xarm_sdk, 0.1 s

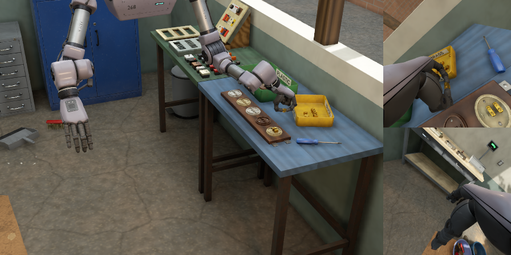R 592 -424 998, 0 0 -100, 100 0 0, 96, tips 15 -12 123, 26 105 124, 5 106 125, -16 106 122, -40 102 103. L 480 454 839, 0 0 -100, -9 -100 0, 5, tips 15 -32 108, 22 -58 110, 5 -45 62, -12 -43 55, -28 -40 50. Base. Camera 1955 -669 1820, -78 36 -50, 42 91 0
right.set_servo_cartesian([591.7, -424.5, 997.8, -180.0, 0.0, 90.0])
right.set_gripper_position(850)
right.move_thumb(15.0, -12.1, 123.1)
right.move_index(25.9, 105.4, 124.4)
right.move_middle(5.0, 106.3, 125.3)
right.move_ring(-16.1, 106.2, 121.7)
right.move_little(-39.7, 102.0, 103.2)
left.set_servo_cartesian([480.5, 453.8, 839.0, 179.8, 0.0, -5.0])
left.set_gripper_position(40)
left.move_thumb(14.7, -32.2, 108.0)
left.move_index(21.9, -58.3, 110.0)
left.move_middle(5.0, -45.1, 61.8)
left.move_ring(-11.8, -42.7, 55.4)
left.move_little(-27.8, -40.4, 50.4)
base.move(0.0, 0.0, 0.0)

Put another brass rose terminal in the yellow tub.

right.set_servo_cartesian([591.9, -424.7, 998.0, -180.0, 0.1, 90.0])
left.set_servo_cartesian([460.5, 508.5, 838.8, 179.8, 0.0, -8.9])
left.set_gripper_position(0)
left.move_thumb(16.8, -41.2, 104.5)
left.move_index(20.9, -47.0, 102.9)
left.move_middle(5.0, -44.5, 62.3)
left.move_ring(-11.7, -43.4, 55.4)
left.move_little(-27.4, -39.8, 51.0)
base.move(0.1, 0.1, 0.0)
